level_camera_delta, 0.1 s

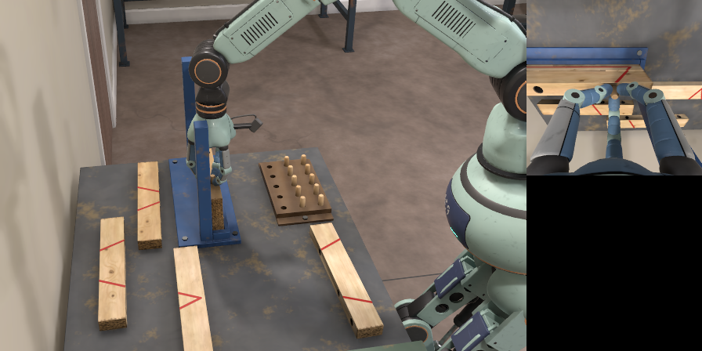R -96 753 1119, -1 100 -2, -33 -2 -94, 8, tips 0 -12 146, 11 6 146, -10 6 146. Base. Camera 876, 1 56 83, 100 -1 0

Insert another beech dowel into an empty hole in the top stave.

R500501500500500500505t500496500i503502500m497502500 B500500500
